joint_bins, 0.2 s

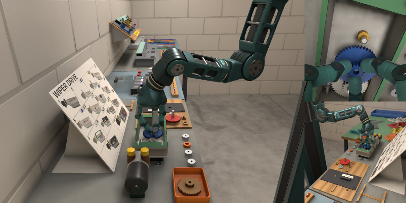R joints -43 7 98 -24 -73 -143, 398 237 935, 0 0 -100, -99 -10 0, 15, tips 0 -15 151, 15 8 152, -14 8 152. Torso joints 832. Base. Camera 124 873 1329, 36 -85 -39, -92 -39 -2

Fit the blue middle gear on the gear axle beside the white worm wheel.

128 128 126 128 129 128 1 128 128 128 128 128 128 128 128 128 128 128 128 128
